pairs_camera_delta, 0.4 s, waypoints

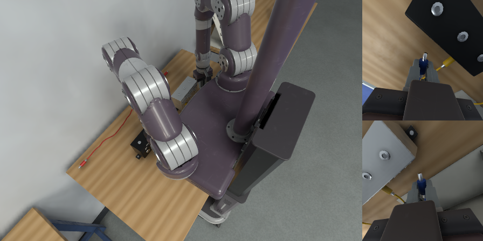R 124 -196 1110, 9 56 82, 89 -41 18, 16. L -107 110 944, 11 57 81, 8 -82 56, 16. Base. Camera 968, -6 -51 -86

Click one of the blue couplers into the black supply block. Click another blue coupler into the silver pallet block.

R: position x=-4 y=+26 z=+24 rotation rx=-0.3 ry=-9.8 rz=-13.6 grip=-16 | L: position x=+9 y=+9 z=+34 rotation rx=+2.9 ry=+9.0 rz=+14.2 grip=-16 | base forward=+0 left=+0 turn_left=+0.0
